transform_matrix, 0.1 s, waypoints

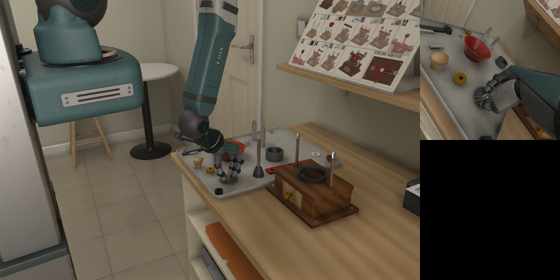R 414 96 25, 6 1 -100, 97 22 6, 19, tips 15 30 124, 24 64 125, 6 64 125. Base. Camera -37 -667 525, 42 81 -40, 88 -48 -4
matrix: -0.222 0.973 0.056 0.414 0.975 0.222 0.012 0.096 -0.001 0.057 -0.998 0.025; gripper: 0.019; thumb: 0.015 0.030 0.124; index: 0.024 0.064 0.125; middle: 0.006 0.064 0.125
base: 0.000 0.000 0.000

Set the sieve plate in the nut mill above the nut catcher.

matrix: -0.215 0.975 0.057 0.414 0.977 0.215 0.010 0.096 -0.002 0.058 -0.998 0.025; gripper: 0.013; thumb: 0.015 0.035 0.124; index: 0.024 0.060 0.125; middle: 0.006 0.059 0.125
